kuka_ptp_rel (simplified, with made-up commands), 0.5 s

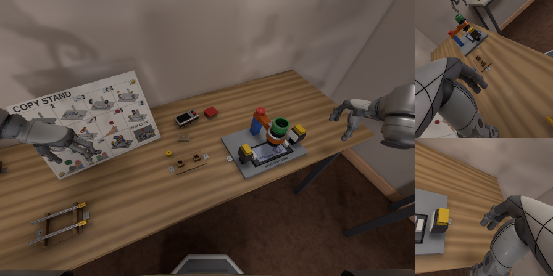R joints 43 94 -69 123 39 -43 74, 567 -459 188, -1 0 -100, 99 -12 -1, 75, tips 11 6 134, 25 96 136, 7 97 136, -11 43 71. L joints 29 101 -46 122 126 -46 -63, 439 416 185, -1 -1 -100, -23 97 0, 72, tips 11 -7 134, 25 -95 136, 7 -95 135, -11 -43 71. Torso joints 788. Base. Head 0 52. Camera 132 4 679, 62 0 -79, 0 -100 0

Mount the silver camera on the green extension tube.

R: PTP_REL {A1 0.04, A2 0.03, A3 0.03, A4 0.21, A5 -0.07, A6 -0.22, A7 0.11}
R: GRIP(75.0)
L: PTP_REL {A1 -0.12, A2 0.07, A3 0.01, A4 -0.14, A5 0.27, A6 0.01, A7 -0.37}
L: GRIP(72.0)
SET_base({forward 21.6, left 27.7, turn_left 0.15})
